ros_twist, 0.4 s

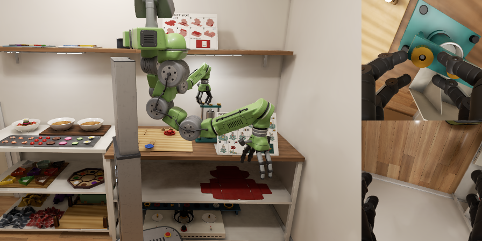R 379 -422 1014, 0 0 -100, 0 100 0, 126, tips 18 -74 147, 18 74 147, -18 74 147, -18 -74 147. L 526 471 1078, 2 1 -100, 99 15 2, 38, tips 18 27 146, 18 -27 146, -18 -23 146, -18 23 146. Base. Camera -233 -1229 1522, 31 90 -30, 95 -32 1

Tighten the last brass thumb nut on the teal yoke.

right_twist: {linear: {x: 0.001, y: 0.001, z: 0.000}, angular: {x: 0.00, y: 0.00, z: 0.00}}
right_gripper: {position: 0.126}
right_thumb: {thumb_x: 0.000, thumb_y: 0.000, thumb_z: 0.000}
right_index: {index_x: 0.000, index_y: 0.000, index_z: 0.000}
right_middle: {middle_x: 0.000, middle_y: 0.000, middle_z: 0.000}
right_ring: {ring_x: 0.000, ring_y: 0.000, ring_z: 0.000}
left_twist: {linear: {x: 0.029, y: 0.024, z: 0.002}, angular: {x: -0.04, y: -0.02, z: 2.19}}
left_gripper: {position: 0.037}
left_thumb: {thumb_x: 0.000, thumb_y: 0.000, thumb_z: 0.000}
left_index: {index_x: 0.000, index_y: 0.000, index_z: 0.000}
left_middle: {middle_x: 0.000, middle_y: 0.000, middle_z: 0.000}
left_ring: {ring_x: 0.000, ring_y: 0.002, ring_z: 0.000}
cmd_vel: {linear: {x: 0.000, y: 0.000}, angular: {z: 0.000}}
